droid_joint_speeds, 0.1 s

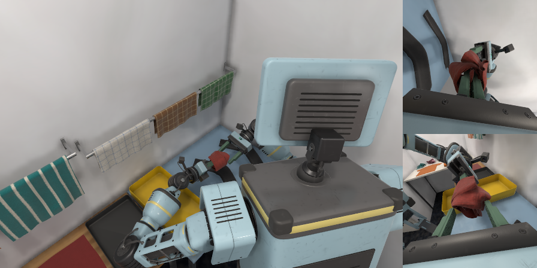R joints 62 -2 -31 76 87 -92 114, 452 105 215, -41 83 -38, 90 44 0, 65. L joints 23 57 -23 125 -71 25 -169, 427 158 217, 47 -87 -14, -29 -30 91, 4. Torso joints 464. Base. Camera -265 391 1099, 70 -17 -70, -21 -98 2

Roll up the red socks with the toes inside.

[0.04, 0.07, 0.07, 0.01, 0.07, -0.08, 0.01, 0.39, 0.09, 0.18, -0.27, 0.13, -0.40, -0.49, 0.74, 0.96, 0.000, 0.000, 0.000, 0.00]
